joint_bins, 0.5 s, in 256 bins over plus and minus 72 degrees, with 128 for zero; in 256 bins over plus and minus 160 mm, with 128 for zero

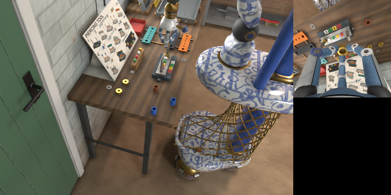R joints -23 13 -25 128 8 40 -45, 401 6 978, 0 0 -100, 79 62 0, 21, tips 0 -18 146, 17 10 147, -15 9 146. Torso joints 573. Base. Camera 230 1047 1745, 16 -64 -75, -96 -29 5

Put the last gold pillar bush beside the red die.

127 137 134 129 133 118 126 10 128 128 128 128 128 128 128 128 128 128 128 128 128
